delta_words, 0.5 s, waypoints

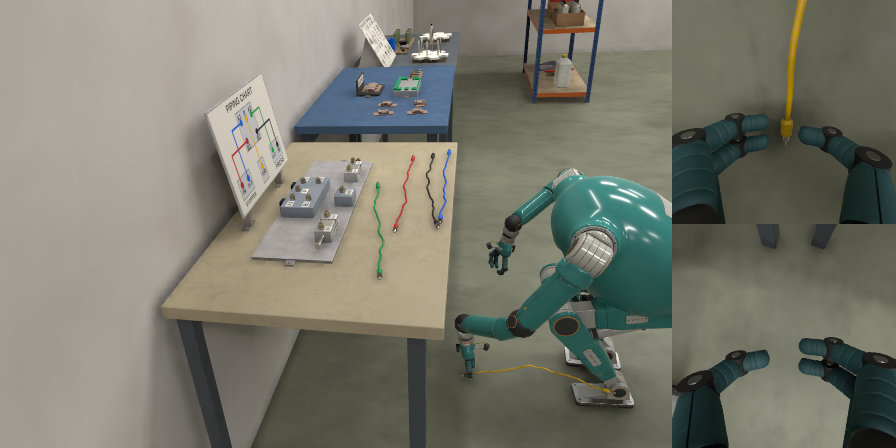R 593 1377 2015, -27 96 -4, -14 0 99, 28, tips 0 -23 130, 12 22 131, -12 22 131. L 404 1577 1622, 12 99 -4, -20 -1 -98, 28, tips 0 23 129, 12 -22 131, -12 -22 131. Base. Camera 1604, -4 48 88, 100 8 0

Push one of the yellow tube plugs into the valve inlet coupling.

R left 1 up 1 tipaway 0 open 1t500499500i500500500m500501500 L right 1 down 17 tipaway 0 close 1t500501500i500500500m500500500 B500500500
